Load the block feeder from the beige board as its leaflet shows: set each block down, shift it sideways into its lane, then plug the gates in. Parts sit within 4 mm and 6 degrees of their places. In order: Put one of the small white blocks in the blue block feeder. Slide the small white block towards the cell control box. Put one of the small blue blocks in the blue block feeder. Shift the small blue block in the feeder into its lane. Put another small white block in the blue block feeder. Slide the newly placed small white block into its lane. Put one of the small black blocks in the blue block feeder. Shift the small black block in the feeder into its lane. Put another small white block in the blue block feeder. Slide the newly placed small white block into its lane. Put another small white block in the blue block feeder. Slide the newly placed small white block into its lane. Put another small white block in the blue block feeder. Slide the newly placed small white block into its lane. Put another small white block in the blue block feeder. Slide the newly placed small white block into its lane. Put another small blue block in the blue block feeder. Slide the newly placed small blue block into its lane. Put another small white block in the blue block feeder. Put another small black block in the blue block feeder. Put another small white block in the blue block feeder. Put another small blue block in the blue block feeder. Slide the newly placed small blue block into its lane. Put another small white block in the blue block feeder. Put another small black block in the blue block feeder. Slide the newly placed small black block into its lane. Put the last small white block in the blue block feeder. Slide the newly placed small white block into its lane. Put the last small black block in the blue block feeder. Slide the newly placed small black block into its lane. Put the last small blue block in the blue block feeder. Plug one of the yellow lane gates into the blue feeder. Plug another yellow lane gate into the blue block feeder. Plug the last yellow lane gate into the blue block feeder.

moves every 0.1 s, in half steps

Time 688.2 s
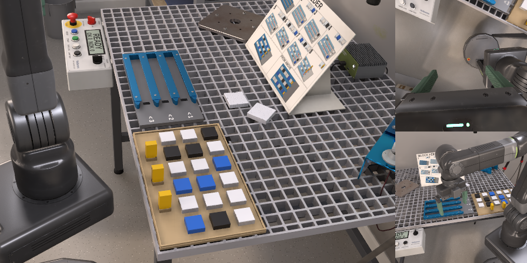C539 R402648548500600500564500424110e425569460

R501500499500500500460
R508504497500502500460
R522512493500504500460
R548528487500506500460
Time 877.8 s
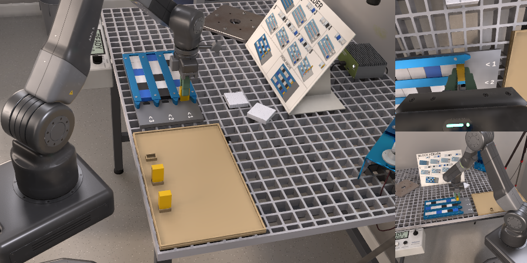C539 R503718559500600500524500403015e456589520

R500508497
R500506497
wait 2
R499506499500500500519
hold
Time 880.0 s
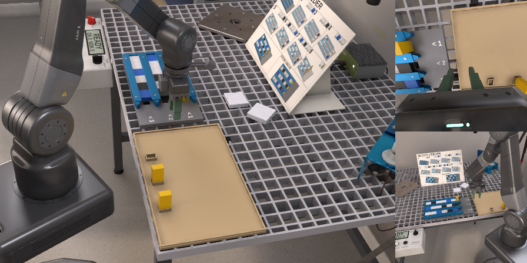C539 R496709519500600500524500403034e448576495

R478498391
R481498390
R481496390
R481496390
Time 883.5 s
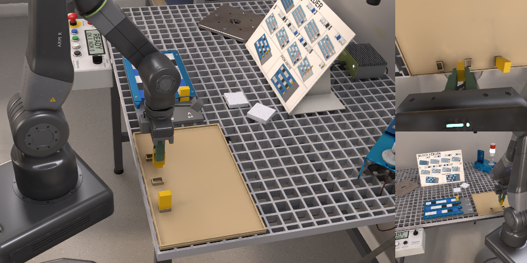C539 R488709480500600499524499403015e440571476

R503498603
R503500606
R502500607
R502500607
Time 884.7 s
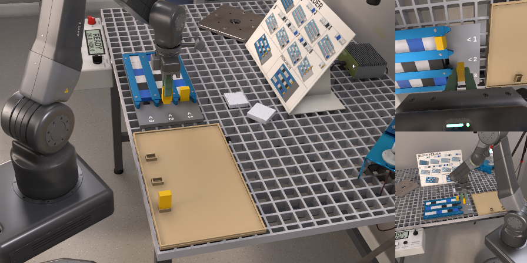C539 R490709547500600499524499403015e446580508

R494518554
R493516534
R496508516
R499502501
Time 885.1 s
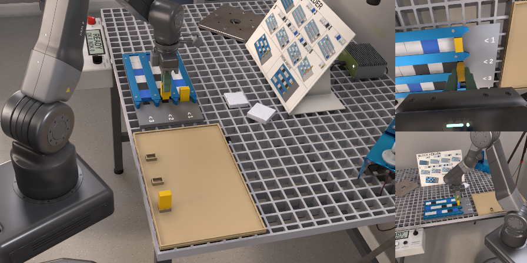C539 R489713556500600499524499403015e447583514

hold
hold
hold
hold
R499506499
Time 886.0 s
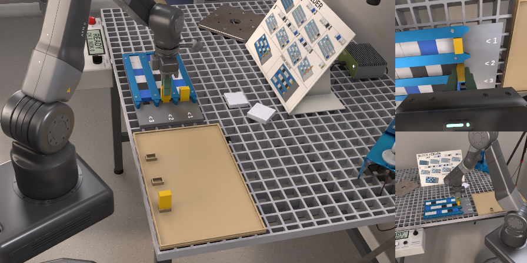C539 R489716556500600500524500403015e448584516

R499516499
R500512497
R500508497
hold
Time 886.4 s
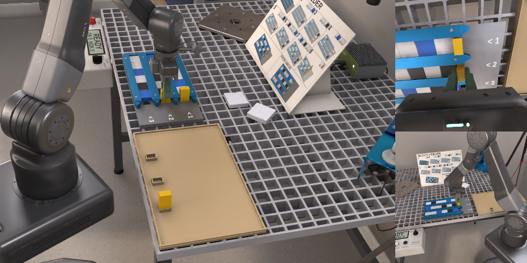C539 R489718556500600500524500403015e449585518

hold
R499504499500500500519
hold
hold
hold
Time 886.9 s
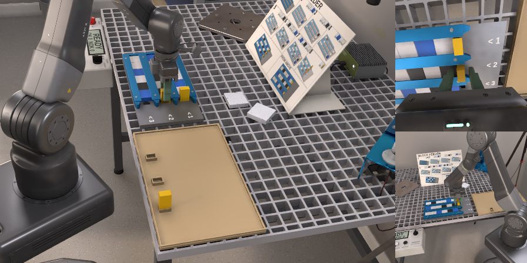C539 R489719556500600500524500403034e449586518

hold
hold
R500490497
R500476497
R500464494
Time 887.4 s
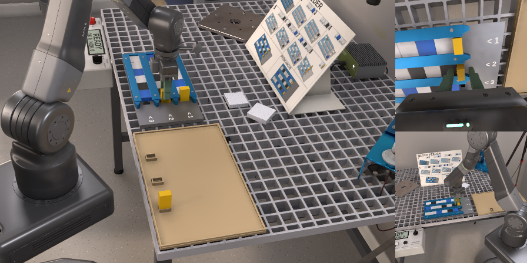C539 R489717556500600500524500403034e448585517

R499458489
R500464467
R501478436
R503490411
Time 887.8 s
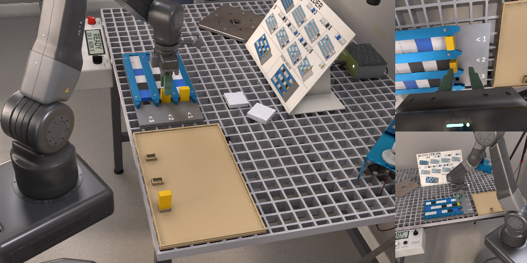C539 R489710549500600500524500403034e446580508

R504496398
R504498395
R504498395
R504498395
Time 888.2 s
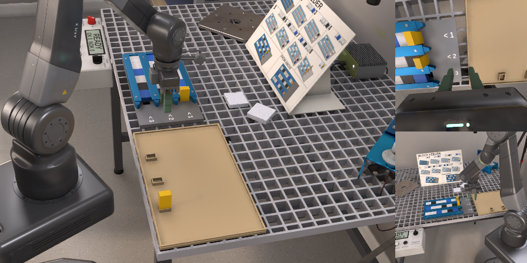C539 R490709527500600501524501403034e445576497

R502498394
R502498394
R504498395
R507498395
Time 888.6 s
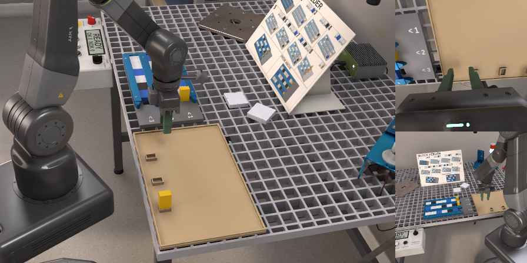C539 R491709504500600501524501403034e443573486

R505498394
R504498395
R504500395
R505500394
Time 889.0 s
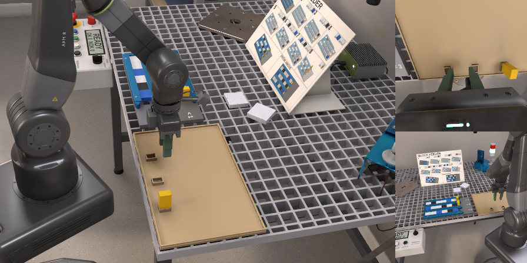C539 R492709484500600501524501403034e443572477

R507498395
R505498396
R505498399
R503498416
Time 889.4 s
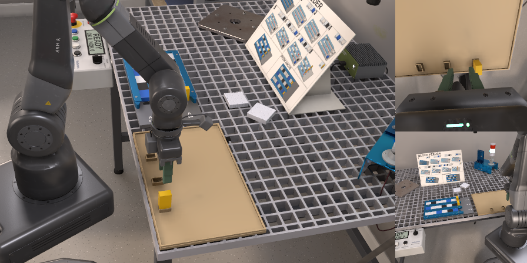C539 R493709459500600501524501403034e445572470

R503500440
R503500467
R501500487
R500498497
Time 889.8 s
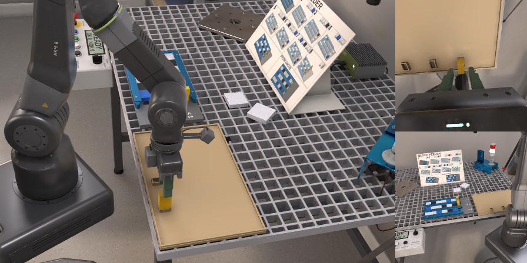C539 R493709450500600501524501403034e446572467

hold
hold
hold
R499500501
R499500504
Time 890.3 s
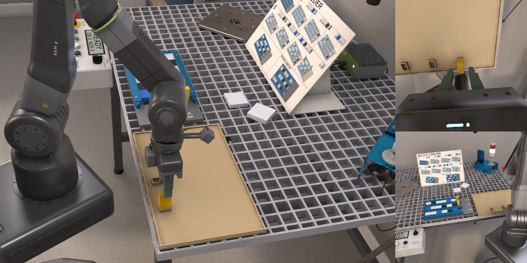C539 R493709450500600500524500403034e446572467

hold
hold
hold
R499514501
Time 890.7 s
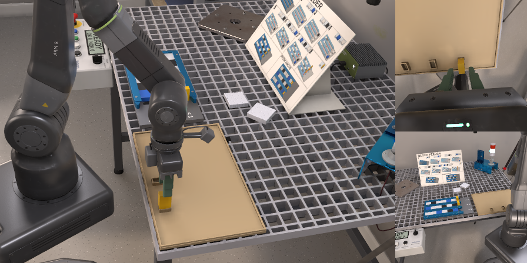C539 R493709450500600500524500403034e446572467

R497530500
R500536500
R500530500
R500520500
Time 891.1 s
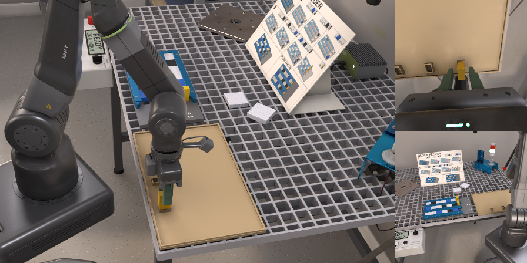C539 R493716450500600500524500403034e454574467

R499512501
hold
hold
R499500499500500500466
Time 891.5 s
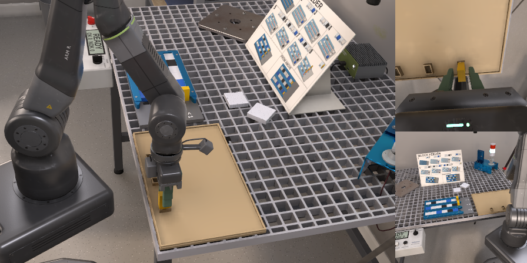C539 R493717450500600500524500403034e456575467

hold
hold
hold
hold
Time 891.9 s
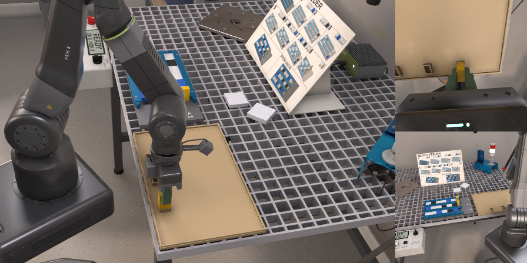C539 R493717450500600500524500403015e457575467

hold
R499496501
R499482501
R497468506
R494462524
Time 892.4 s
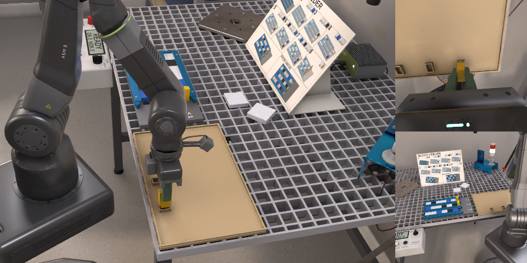C539 R493714450500600500524500403015e452574467

R490464550
R485476579
R480490601
R480498611
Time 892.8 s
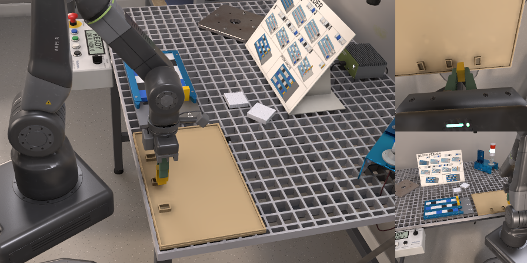C539 R490708466500600499524499403015e442571472

R481500613
R480502611
R480502611
R480500611
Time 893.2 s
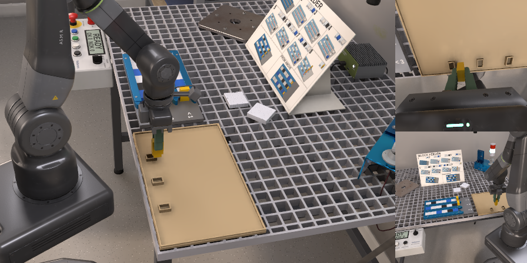C539 R486709490500600499524499403015e439571479

R480500611
R481500613
R481500613
R480500611
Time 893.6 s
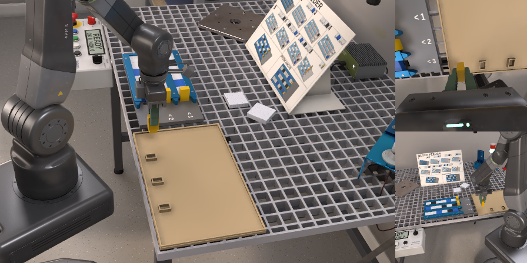C539 R482708514500600499524499403015e438572488

R481500610
R482500611
R481502610
R482508597
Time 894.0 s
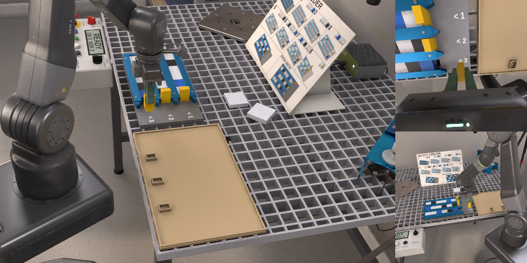C539 R478709538500600499524499403015e438575500

R484514583
R487518561
R490518540
R495510520
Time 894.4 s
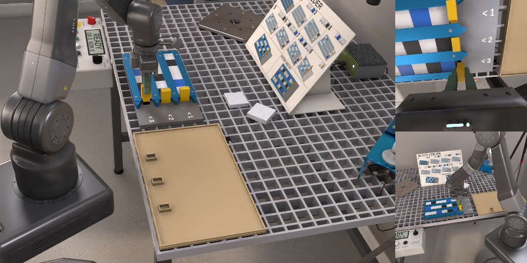C539 R475712552500600500524500403015e439579510

hold
R500500497
hold
hold
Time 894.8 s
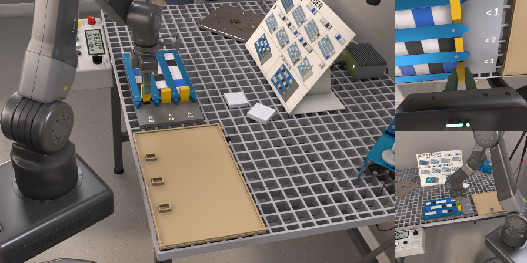C539 R475713553500600500524500403015e439580511

hold
R500498497
hold
R500498497
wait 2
R500506497
R500514497
R500514497
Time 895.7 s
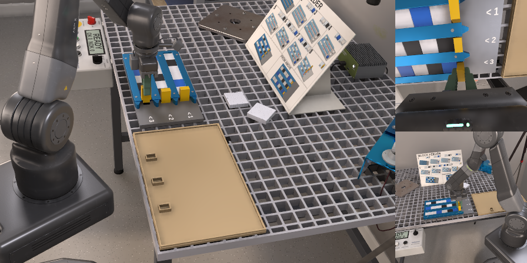C539 R475714552500600500524500403015e440580512

R500512497
R500514497
R499516499
R499512499
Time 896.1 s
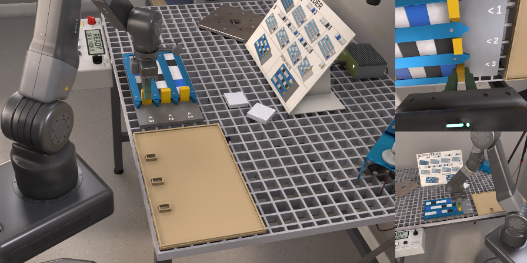C539 R475718552500600500524500403015e441582514

R499508499
hold
hold
R500504497500500500519
hold
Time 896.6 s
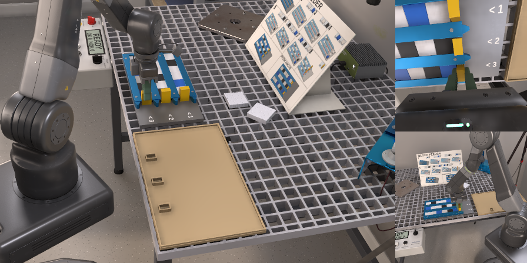C539 R475718552500600500524500403015e441582515

hold
hold
hold
hold
R499490499
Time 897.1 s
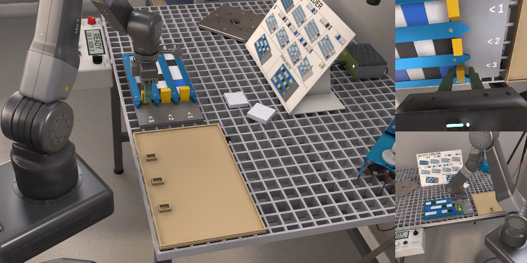C539 R475719552500600500524500403034e442582515

R499476499
R500454494
R502428489
R505414480500500500540
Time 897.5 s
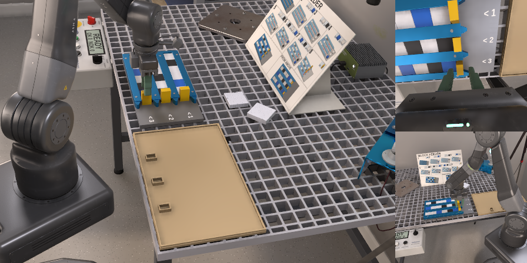C539 R475709551500600500524500403034e438578507

R507410474500500500540
R506424476499500501540
R503448481499500501540
R501472490500500500540
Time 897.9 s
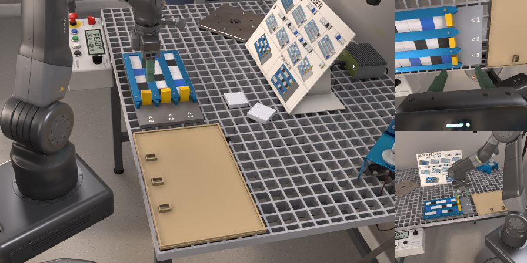C539 R476694547500600500524500403064e433573493

R501488496500500500536
hold
hold
hold
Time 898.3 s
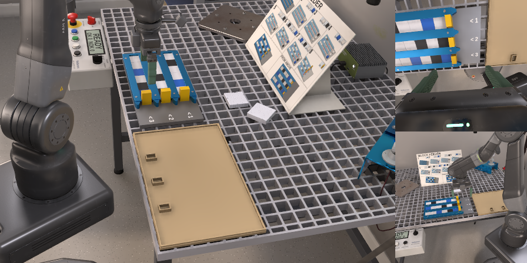C539 R477692546500600500524500403110e433572492

hold
hold
hold
hold
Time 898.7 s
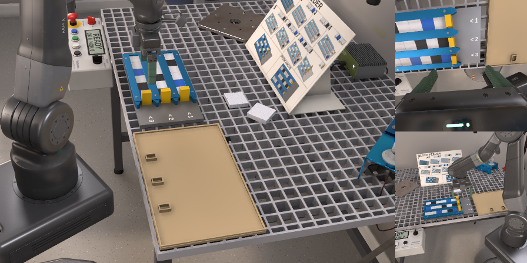C539 R477692546500600500524500403110e433572492

hold
hold
hold
hold
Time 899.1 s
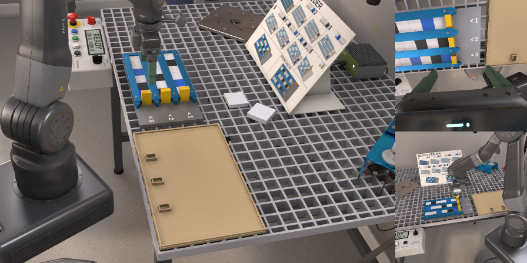C539 R477692546500600500524500403110e433572492

done
